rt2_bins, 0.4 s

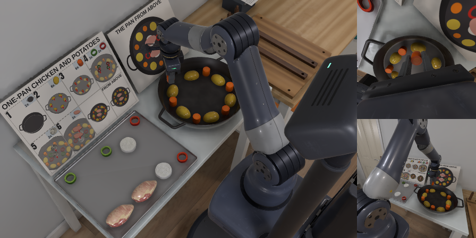R 564 -110 962, 0 1 -100, 82 -57 0, 28. Base. Camera -67 578 2072, 36 -43 -83, -75 -66 1

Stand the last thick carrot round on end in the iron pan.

0 140 82 89 129 128 120 196 128 128 128
